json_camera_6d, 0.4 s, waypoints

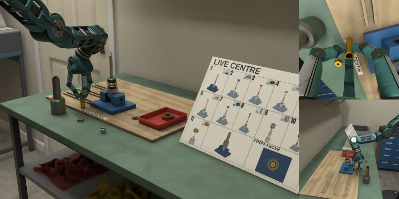R -265 -19 1553, 1 95 32, 100 1 -7, 14, tips 0 -15 153, 13 8 154, -13 8 154. Camera 552, -1 -95 -32
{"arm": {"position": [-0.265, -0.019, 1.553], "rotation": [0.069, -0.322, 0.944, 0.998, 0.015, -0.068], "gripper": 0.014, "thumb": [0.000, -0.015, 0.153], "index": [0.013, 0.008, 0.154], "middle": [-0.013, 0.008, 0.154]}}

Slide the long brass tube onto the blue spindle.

{"arm": {"position": [-0.265, -0.022, 1.552], "rotation": [0.069, -0.322, 0.944, 0.998, 0.015, -0.068], "gripper": 0.000, "thumb": [0.000, 0.002, 0.143], "index": [-0.009, -0.005, 0.138], "middle": [0.009, -0.005, 0.138]}}
